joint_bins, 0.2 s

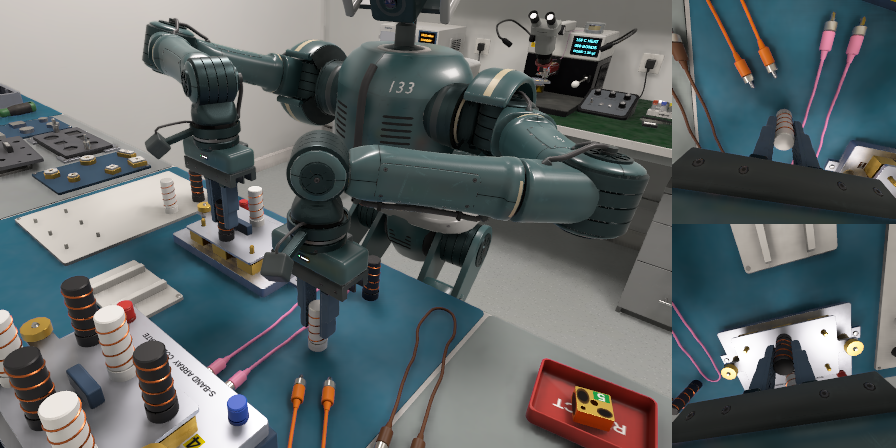R joints 108 20 -96 93 -74 89 -108, 447 -36 81, 0 0 -100, 0 -100 0, 22. L joints 95 43 -88 94 -86 95 -129, 493 206 41, 0 0 -100, 1 -100 0, 22. Torso joints 274. Base. Camera 822 506 430, -67 -56 -49, -65 76 3

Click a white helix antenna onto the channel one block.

128 128 128 128 128 128 128 0 128 128 128 128 128 128 128 0 128 128 128 128
